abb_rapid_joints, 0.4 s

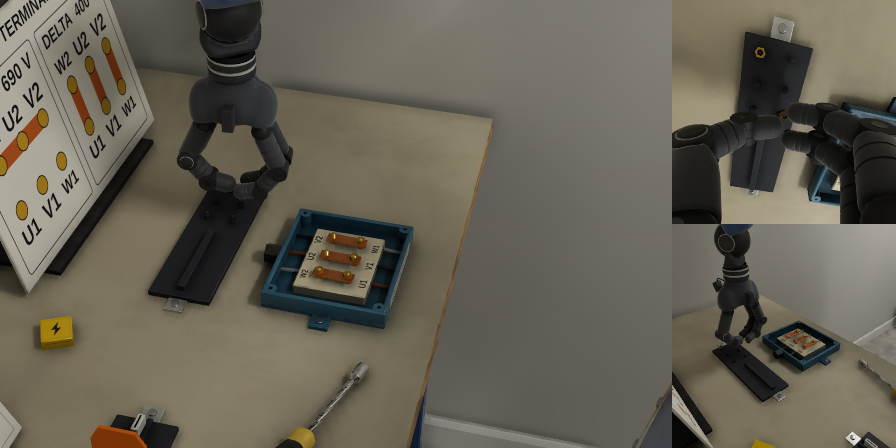R joints 113 26 -127 93 -63 19 -60, 841 -172 855, 0 0 -100, -82 -57 0, 1, tips 0 -13 158, 15 12 161, -15 8 159. Torso joints 593. Base. Camera -25 680 1718, 50 -62 -60, -77 -64 2
MoveAbsJ [113.4,26.1,-126.9,93.0,-63.0,19.0,-60.2], vmax, fine, tool0;
g_MoveTo 0.8;
Set_thumb [0.0,-13.1,158.5];
Set_index [15.2,12.0,160.8];
Set_middle [-15.2,8.4,158.9];
Set_torso [592.6];
Set_base [0.0,0.0,0.0];

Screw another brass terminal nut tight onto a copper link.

MoveAbsJ [120.4,28.0,-133.2,106.3,-56.7,18.0,-104.5], vmax, fine, tool0;
g_MoveTo 0.0;
Set_thumb [0.0,-10.3,157.1];
Set_index [15.2,8.3,158.8];
Set_middle [-15.2,8.5,158.9];
Set_torso [591.7];
Set_base [-0.1,0.2,0.0];
